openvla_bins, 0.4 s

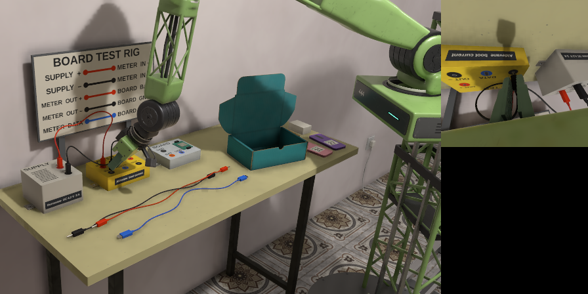R -316 59 1406, -63 61 49, -36 33 -87, 10. Base. Camera 1502, 8 -91 -40

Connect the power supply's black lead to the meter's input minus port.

127 135 131 127 128 128 1 128 128 128
